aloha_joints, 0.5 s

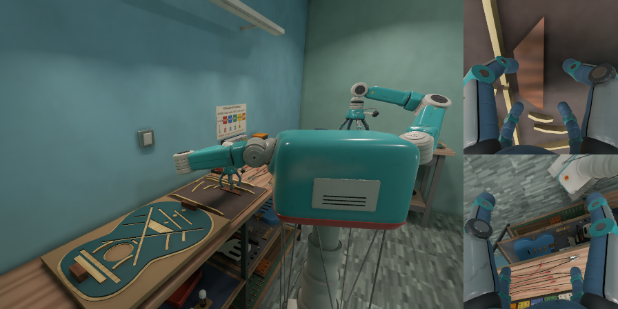R joints 104 64 -63 110 -61 103 164, 371 -195 346, 0 0 -100, 0 100 0, 126, tips 0 -73 123, 72 0 123, 0 72 123, -72 0 123. L joints 7 78 -12 124 -103 92 -126, 319 429 58, 0 0 -100, -96 -27 0, 72, tips 0 43 123, 43 0 123, 0 -43 123, -43 0 123. Torso joints 466. Base. Camera -768 257 556, 95 14 -28, 14 -99 -2
[0.131, 1.363, -0.208, 2.172, -1.800, 1.604, -2.199, 0.57, 0.000, 0.043, 0.123, 0.043, 0.000, 0.123, 0.000, -0.043, 0.123, -0.043, 0.000, 0.123, 1.810, 1.114, -1.106, 1.918, -1.071, 1.801, 2.861, 1.00, 0.000, -0.073, 0.123, 0.072, 0.000, 0.123, 0.000, 0.072, 0.123, -0.072, 0.000, 0.123, 0.466, 0.000, 0.000, 0.000]

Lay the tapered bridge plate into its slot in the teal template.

[0.109, 1.293, -0.237, 2.141, -1.886, 1.549, -2.224, 0.58, 0.000, 0.043, 0.123, 0.043, 0.000, 0.123, 0.000, -0.043, 0.123, -0.043, 0.000, 0.123, 1.808, 1.114, -1.107, 1.921, -1.073, 1.798, 2.862, 1.00, 0.000, -0.073, 0.123, 0.072, 0.000, 0.123, 0.000, 0.072, 0.123, -0.072, 0.000, 0.123, 0.468, 0.000, 0.000, 0.000]
